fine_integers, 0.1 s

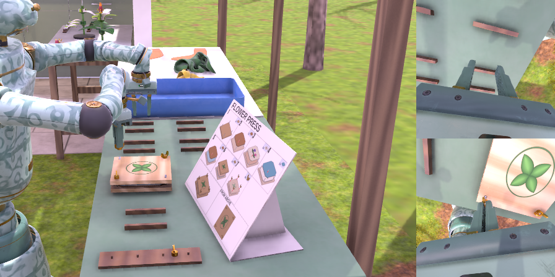R 443 -24 97, 1 0 -100, 50 -86 1, 3. L 511 265 102, 0 0 -100, -100 -1 0, 39. Base. Camera 562 -1607 735, 10 93 -37, 100 -10 2
44283,-2358,9662,30305,8176,206,283,51065,26459,10203,22355,-22048,-70,3933,0,0,0

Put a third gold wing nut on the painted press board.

44157,-2216,8305,30303,8172,193,0,51067,26445,10204,22357,-22049,-74,3933,2,-4,-1
